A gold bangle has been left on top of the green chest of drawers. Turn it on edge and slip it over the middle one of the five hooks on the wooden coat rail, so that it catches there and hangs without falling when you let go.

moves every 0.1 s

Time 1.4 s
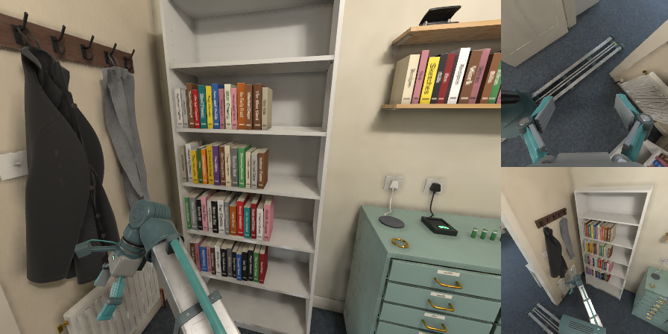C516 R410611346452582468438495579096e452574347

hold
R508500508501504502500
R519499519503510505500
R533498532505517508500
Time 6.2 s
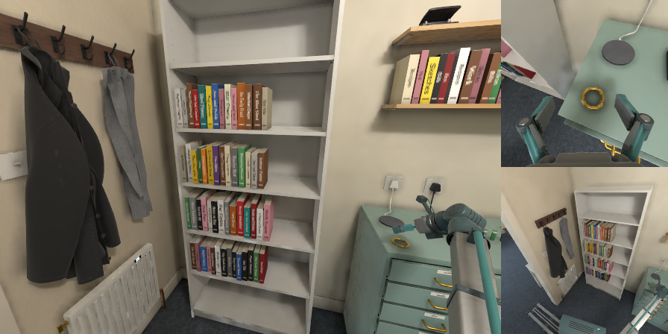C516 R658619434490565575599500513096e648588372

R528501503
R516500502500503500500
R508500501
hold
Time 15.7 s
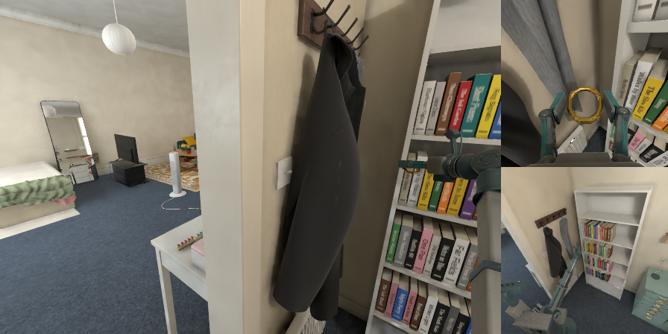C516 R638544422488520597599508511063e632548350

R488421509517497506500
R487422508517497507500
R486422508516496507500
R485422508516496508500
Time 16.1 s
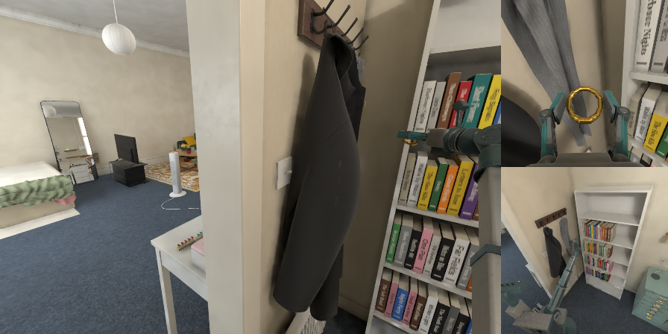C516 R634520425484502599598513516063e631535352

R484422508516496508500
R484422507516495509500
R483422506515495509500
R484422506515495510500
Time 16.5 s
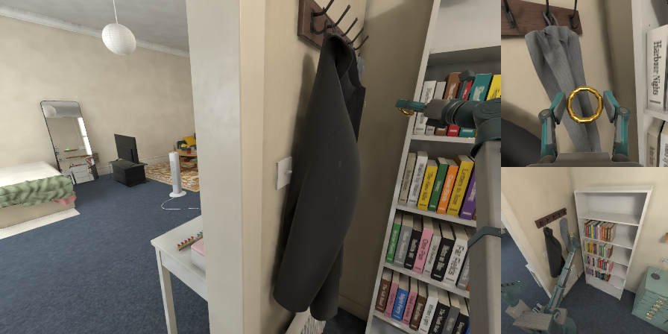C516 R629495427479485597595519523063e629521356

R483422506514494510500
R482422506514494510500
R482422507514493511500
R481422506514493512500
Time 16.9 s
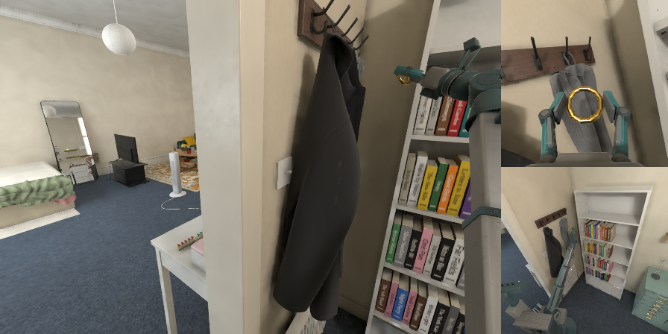C516 R623471429476468592591525533063e627507361

R481423507514492512500
R481423508513492513500
R482423509513491513500
R483426509512491514500
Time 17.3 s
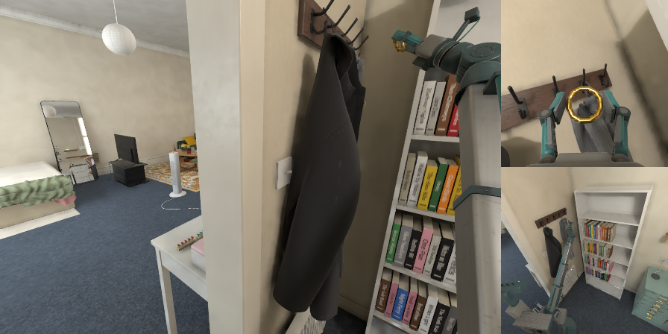C516 R618450431474454585585531543063e624493368

R484435509510492512500
R487448507508493510500
R492465505505495507500
R495478504503497505500
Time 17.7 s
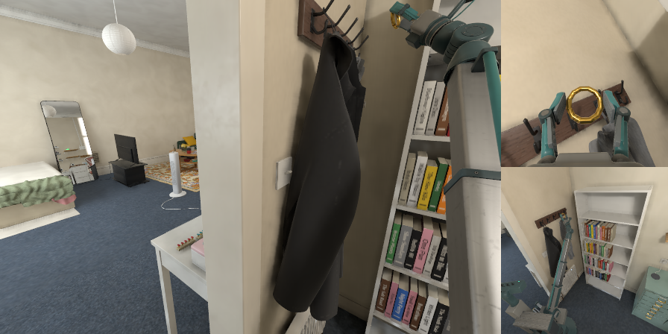C516 R614432434473444578577536552063e621481374

R498488502
hold
hold
R500499500501500500500
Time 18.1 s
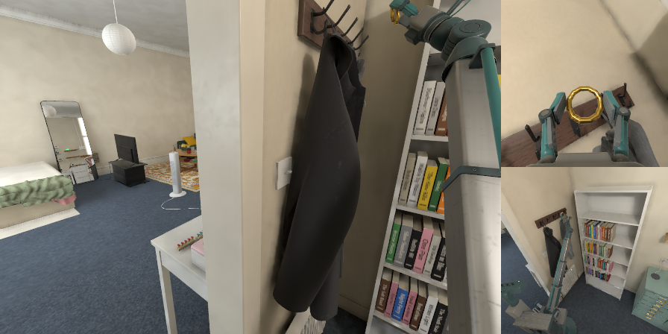C516 R613429434474442577576537554063e620480375

hold
hold
hold
hold
R490499506499499500500
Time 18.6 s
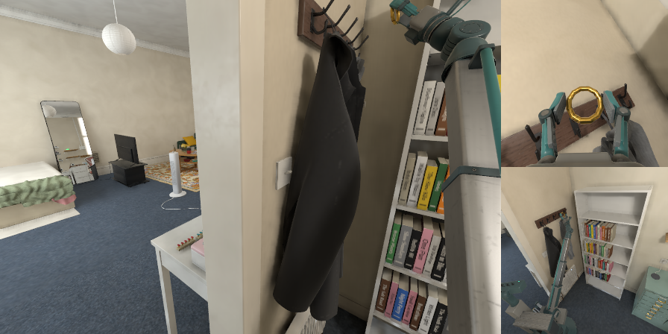C516 R613429434474442577576537554063e620480375

R479498512499499499500
R466496520
R457495525498499499500
R455495526498499499500
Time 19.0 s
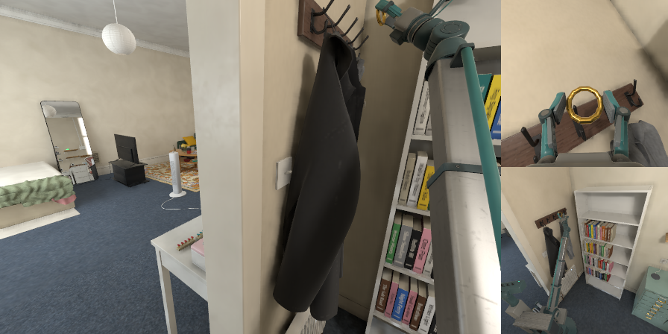C516 R603428440472443577575537554063e613478380

R456496525498498498500
R461501522496498496500
R468507520494499494500
R474514517491499492500
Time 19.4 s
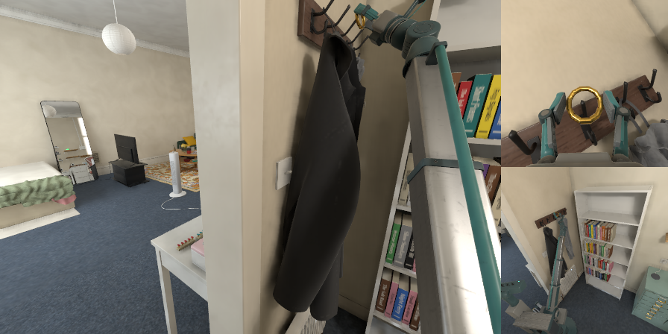C516 R591428447469447579576536554063e603476386

R480519514489500491500
R485521511490500492500
R489521508491500493500
R492520505
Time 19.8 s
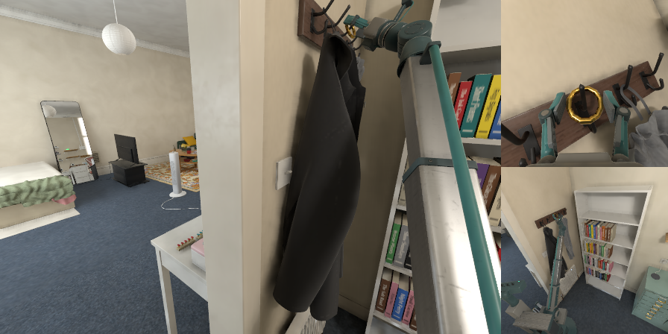C516 R586434451465459584579535550063e601475387

R495517504
R496514503
R497511502
R499507501
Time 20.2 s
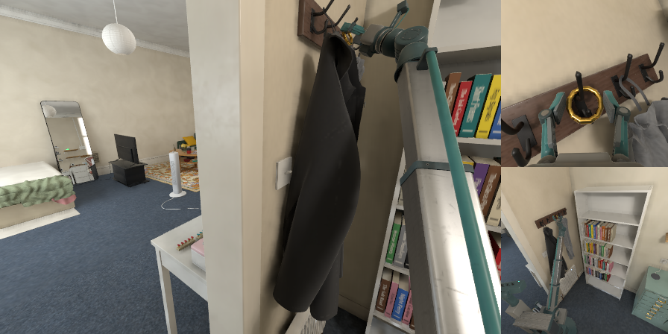C516 R585439452464461585579535550063e599478387

hold
hold
hold
R500501500500500500518
hold
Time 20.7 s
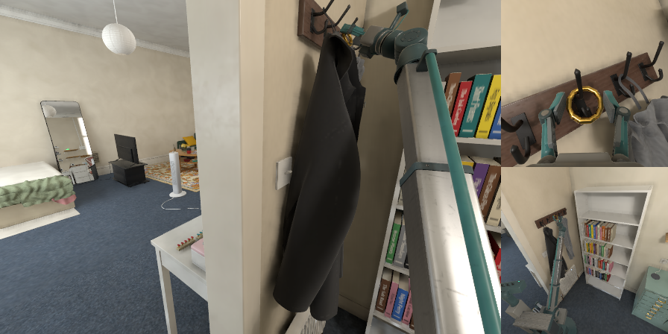C516 R585439452464461585579535550063e599479387

hold
hold
hold
hold
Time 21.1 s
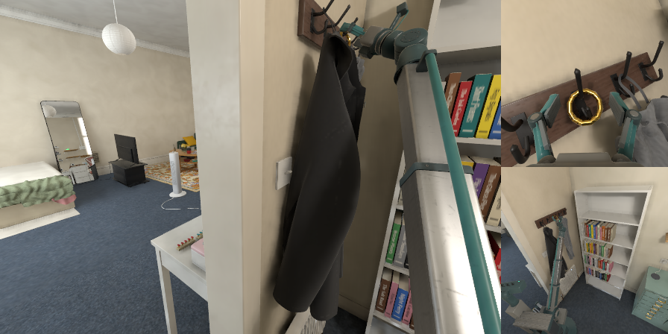C516 R585440452464461585579535550081e599480387

R502500499500500500503
R511502492
R521505485500500500504
R531508477
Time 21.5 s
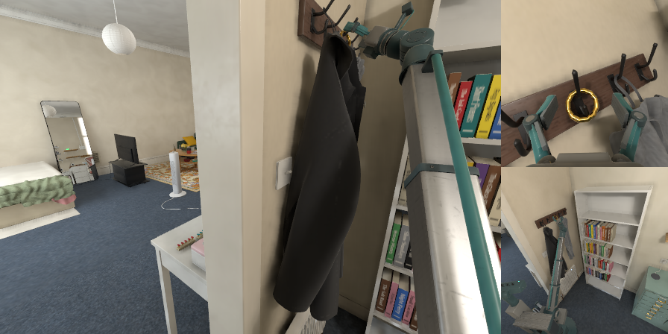C516 R589440449464461585579535550088e602480385

R535509474500500500504
R538510471
R539510471500500500503
R538509472
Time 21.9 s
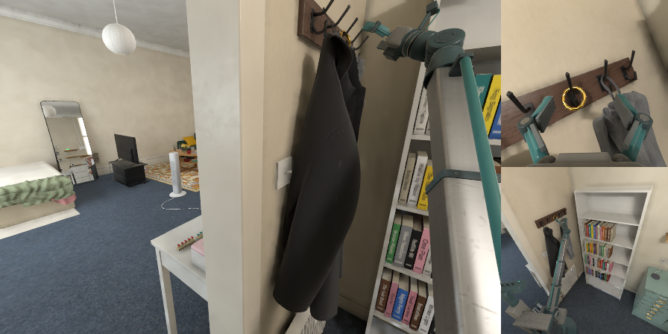C516 R599443442464461585579535550095e612483377

R533508476
R525506482
R517504488
hold
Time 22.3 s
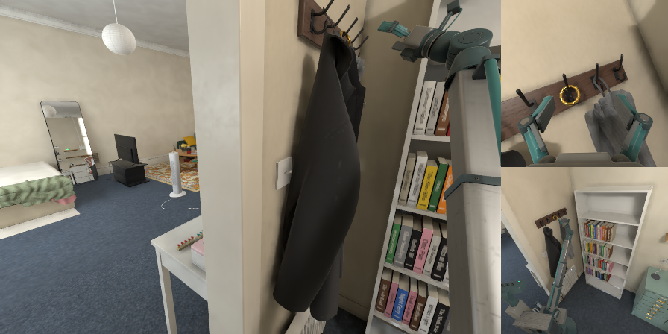C516 R608445435464461585579535550095e619485371

R504501497
hold
hold
hold
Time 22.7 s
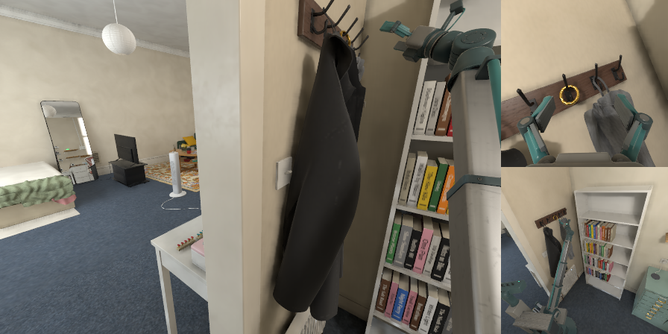C516 R609445434464461585579535550095e620485371

R500500500
hold
hold
hold
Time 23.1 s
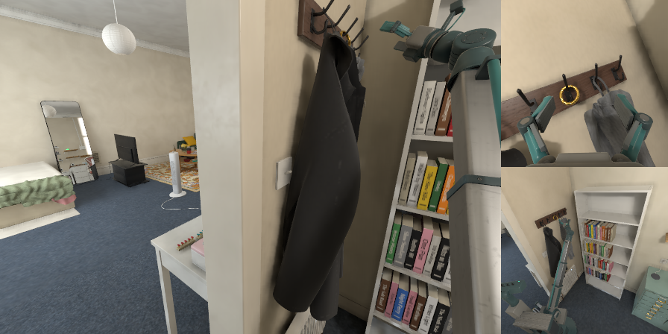C516 R609445434464461585579535550095e620485371

done
